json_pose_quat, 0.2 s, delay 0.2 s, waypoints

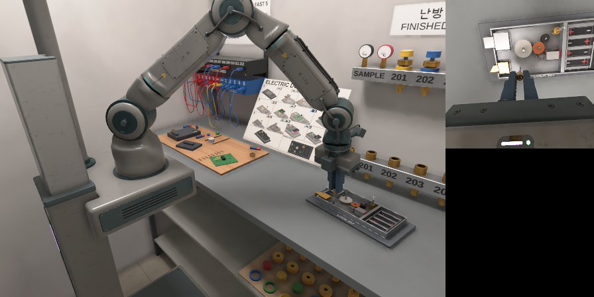R 453 -417 79, 14 -2 -99, -10 -99 0, 11. Base. Camera -220 -750 511, 57 72 -40, 77 -64 -5
{"arm": {"position": [0.453, -0.417, 0.079], "rotation": [0.004, 0.996, -0.051, 0.073], "gripper": 0.011}, "base": [0.000, 0.000, 0.000]}

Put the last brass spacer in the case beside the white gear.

{"arm": {"position": [0.452, -0.417, 0.068], "rotation": [0.007, 0.996, -0.051, 0.067], "gripper": 0.009}}
